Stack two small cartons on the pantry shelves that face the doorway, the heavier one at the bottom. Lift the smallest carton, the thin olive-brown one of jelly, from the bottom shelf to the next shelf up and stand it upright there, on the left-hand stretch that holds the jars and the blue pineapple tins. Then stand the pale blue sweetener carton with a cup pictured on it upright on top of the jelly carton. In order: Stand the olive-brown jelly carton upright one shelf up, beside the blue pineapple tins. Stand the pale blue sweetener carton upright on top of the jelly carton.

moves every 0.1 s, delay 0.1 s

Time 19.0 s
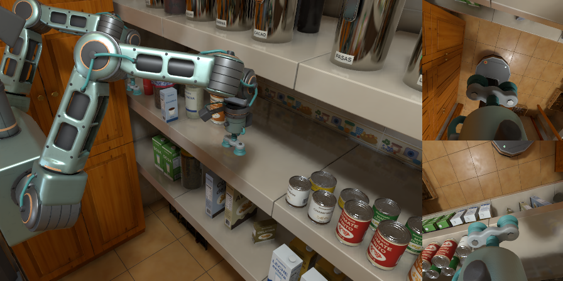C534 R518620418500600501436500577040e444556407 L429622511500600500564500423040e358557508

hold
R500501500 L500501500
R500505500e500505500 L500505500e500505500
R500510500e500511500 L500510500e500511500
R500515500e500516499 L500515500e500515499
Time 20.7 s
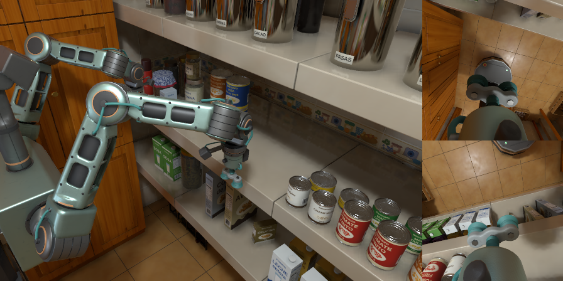C534 R518650418500600501436500577040e444584408 L430651511500600500564500423040e358584509

R499520500e500520500 L500520500e500520500
R499520500e500520500 L500521500e500520500
R500520500e500520500 L499520500e500520500
R500520500e500520500 L499519500e500520500
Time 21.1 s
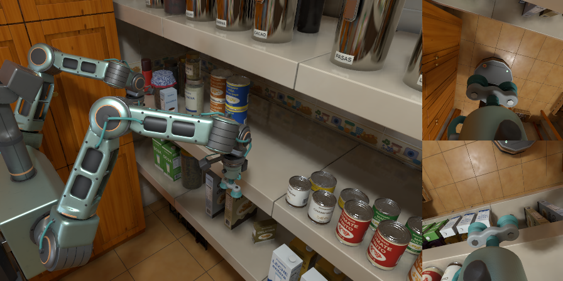C534 R518659418500600501436499577040e444593408 L430660511500600500564500423040e358593509

R500519500e500520499 L500519500e500520500
R500519500e500520499 L500519500e500520499
R500521500e500521500 L500521500e500520500
R500520500e500520500 L500520500e500520500
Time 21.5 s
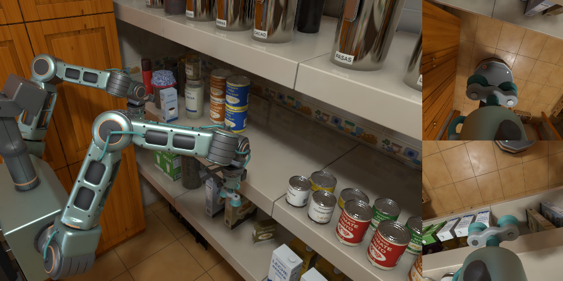C534 R518668418500600501436500577040e444602408 L429669511500600500564500423040e358602509

R500519500e500519499 L500519500e500520500
R500517500e500519498 L500517500e500519499
R500514500e500518497 L500514499e500518496
R500510500e500513497 L500510499e500513496
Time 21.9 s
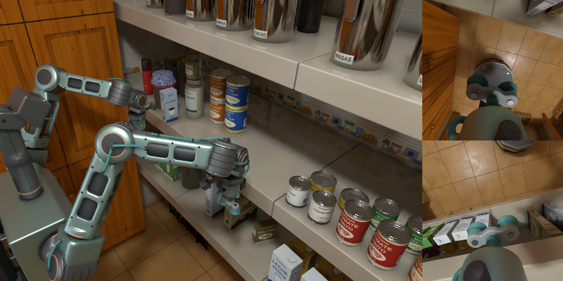C534 R518676418500600501436500577040e444610408 L430677511500600500564500423040e358611509

Re500506499
hold
hold
R499501500
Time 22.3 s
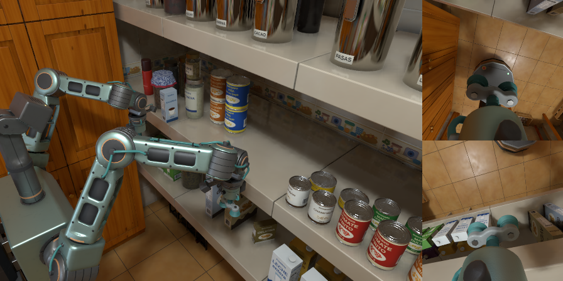C534 R518678418500600501436500577040e444614407 L429679511500600500564500423040e358614508

L500501500
hold
R499504501502501500500 L500499501502501500500
R498509504504503499500 L500498503504503500500
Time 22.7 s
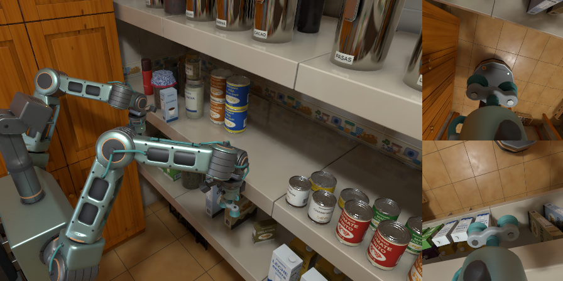C534 R518678418500600501436499577040e444614407 L430679511500600501564500423040e358614508

R497517507506506498500 L501497506508505500500
R496524510509508497500 L502495508511507500500
R495529511511510496500 L503494510513509500500
R495532512513511496500 L503493511515510499500
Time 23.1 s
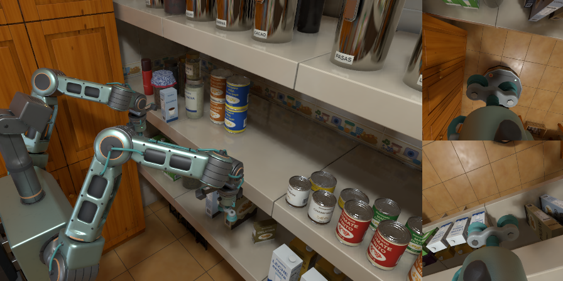C534 R516687422504599512444492582040e442614410 L430677514501599514556511418040e358612503

R494533513513512496500 L503493511516510499500
R494532514513512496500 L503493511515510500500
R494532514513512495500 L503494512515510500500
R494533514513512495500 L503493512516510499500
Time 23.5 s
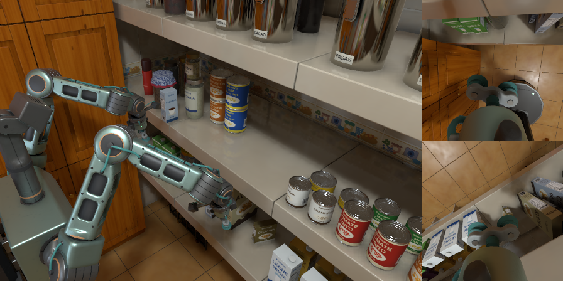C534 R514701428514594530459478588040e440616414 L432674519506593536543530415040e358609495

R494533514513511496500e506509510 L502493511516510499500
R494533513514511496500 L502493511515510500500
R494533514514511496500 L503493511515510500500
R495533514513512496500 L504493511515510499500e497498497
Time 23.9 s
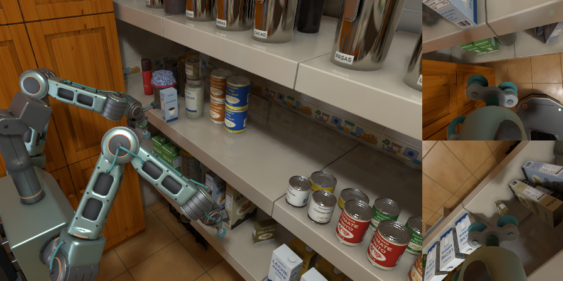C534 R511716434527585545473462588040e442619418 L433671524513582555531549419040e357607489

R495532514513512495500e518512505 L503494511515510499500e497501506
R495532515513511495500e523513500 L502494512516510500500e497500504
R496532515513511496500e524519505 L503493512516510500500
R497532514513512496500e523526513 L503492511515510499500
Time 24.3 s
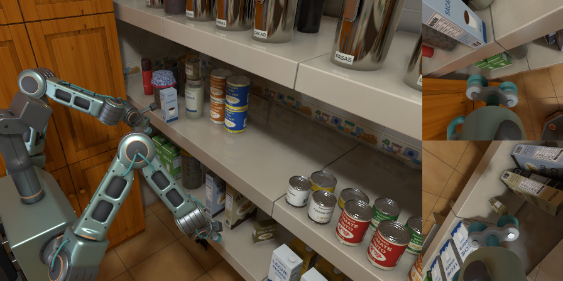C534 R509729439539575554483448584040e450625420 L434669528522569568521565427040e356606489

R498531515513512495500e521530517 L503493511515510499500e496500505
R498531516513512495500e518534520 L502494512515510500500e497502512
R498531516513512496500 L502494512515510500500e497502509
R499531516513511496500e516533514 L503493512516510499500e497501504
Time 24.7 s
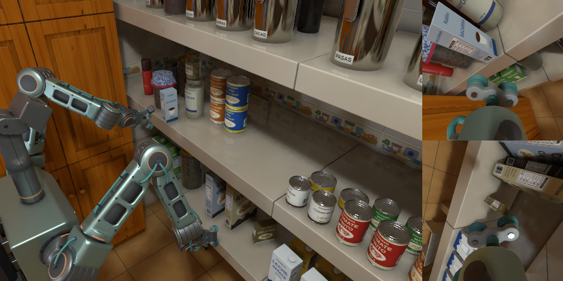C534 R508745447556559559496431573040e460638427 L436665534536550579510582444040e354606491

R500530516513511495500e522530503 L503493511515510499500e497503510
R500530517513511496500e540530482 L503493510515510500500e496505518
R500529520513511496500e560539457 L503494511515509500500e496504516
R503527521513511496500e564556447 L504493511515509499500
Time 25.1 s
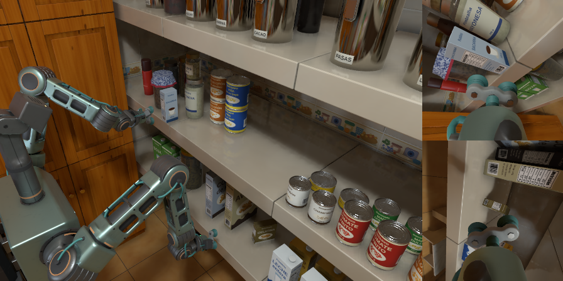C534 R507759455568543559502418558040e471652428 L437662539549530582503593464040e352607496

R507525520514511495500 L504493510515510499500
R508525520513512495500 L502493511515510500500
R509524522513511496500 L500494512515509500500
R513522522513511496500 L501494511513509499500
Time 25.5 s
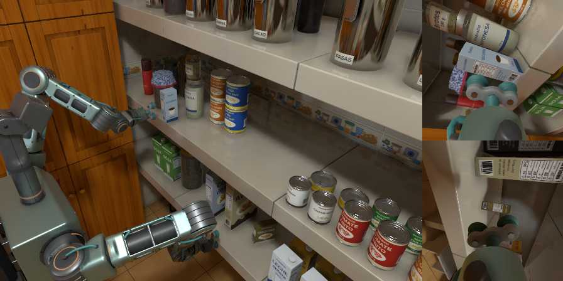C534 R510769462580529553505409541040e493679409 L438659543559514579500599483040e349609501

R518518521513511496500 L502495508510507499500
R523514517513511496500 L501497505507504500500
R527510515513510496500 L501498502504502500500
R530508514513510496500
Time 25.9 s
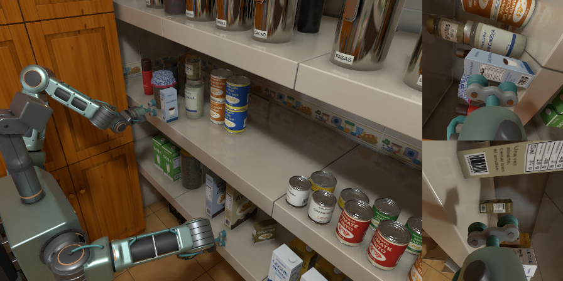C534 R521778470591512539505402519040e492699410 L439657547567501574500600499040e346611507

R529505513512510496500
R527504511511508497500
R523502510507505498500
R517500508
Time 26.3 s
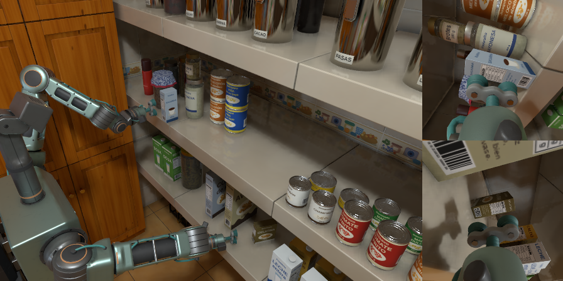C534 R534780474597501526501400501040e489711413 L439657547567500574500600500040e346611507

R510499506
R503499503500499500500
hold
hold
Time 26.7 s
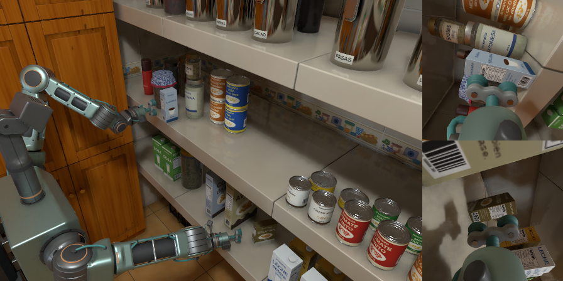C534 R538780476597500526500400500040e488713414 L439657547567500574500600500040e346611507

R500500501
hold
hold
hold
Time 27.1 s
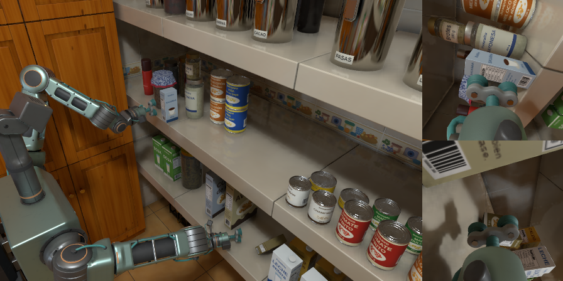C534 R538780476597500526500400500040e488713414 L439657547567500574500600500040e346611507

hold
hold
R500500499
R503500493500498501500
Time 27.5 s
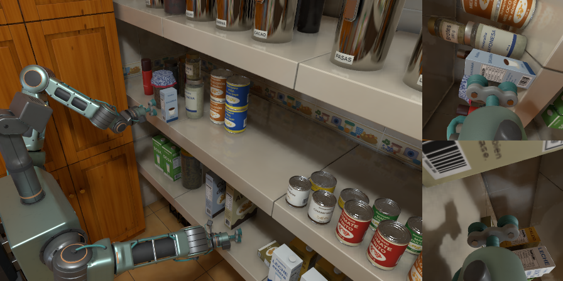C534 R538780476597500526500400500040e488713414 L439657547567500574500600500040e346611507

R507500485500496501500
R511501474500494501500
R515501465499492502500
R518502459498490503500
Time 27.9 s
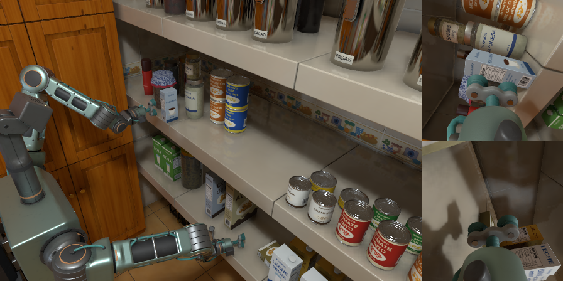C534 R541780467594502533502400501040e490708412 L439657547567500574500600500040e346611507

R520502455498489503500
R519501458499490503500e496480512
R516500464499492503500
R511500474499495502500
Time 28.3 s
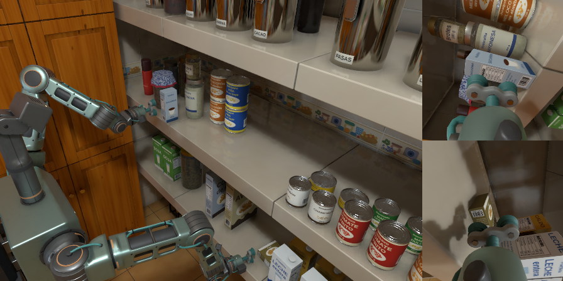C534 R549781449587507548506400503040e491697413 L439657547567500574500600500040e346611507

R508500484499497501500
R504501492
hold
hold
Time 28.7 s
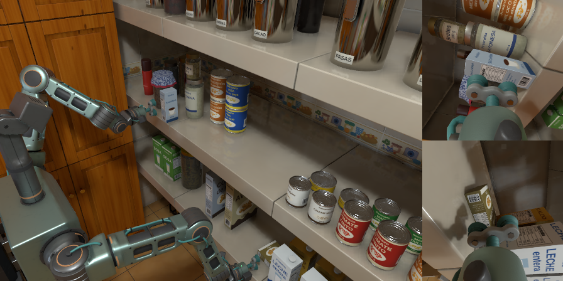C534 R552781443585509552508400504040e490696416 L439657547567500574500600500040e346611507

hold
R507501504500499500460
R514503508
R516504510
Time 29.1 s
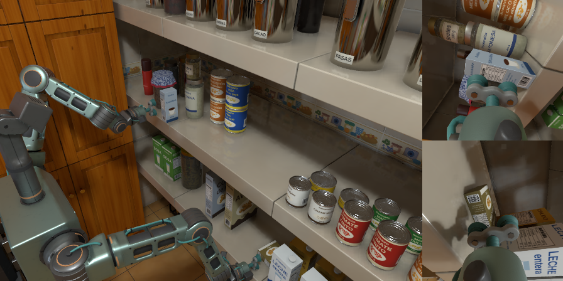C534 R554781445585509553507400504040e490697416 L439657547567500574500600500040e346611507

R515504509
R513502508
R511501507
R510501507
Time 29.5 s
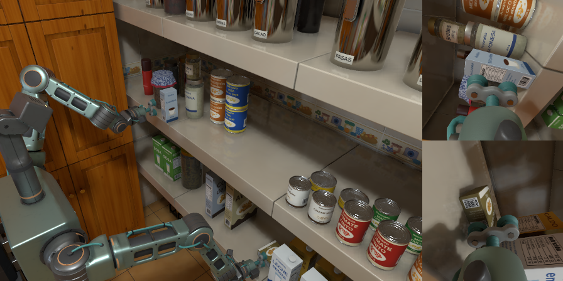C534 R560783448585508553507400504000e490700414 L439657547567500574500600500040e346611507

R509501506
hold
hold
hold
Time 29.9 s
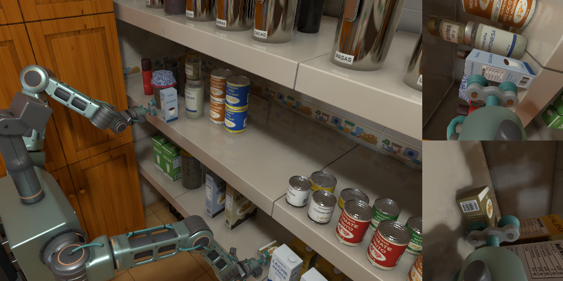C534 R563783450585509552508400505000e490702413 L439657547567500574500600500040e346611507

R494499499501499499500
R486498498501498499500
R479497497501496498500
R475497495501496498500
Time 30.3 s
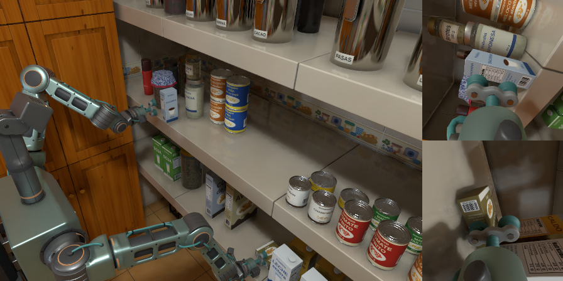C534 R559783450583511554509401506000e490700414 L439657547567500574500600500040e346611507

R476497495502496497500
R478498496502496497500
R478499496502497497500
R479500496502497497500
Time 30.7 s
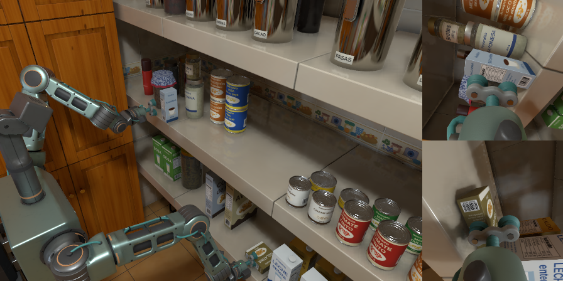C534 R548783448580512559510401507000e487697420 L439657547567500574500600500040e346611507

R483500497502497497500
R487501498503498497530
R493501499
hold
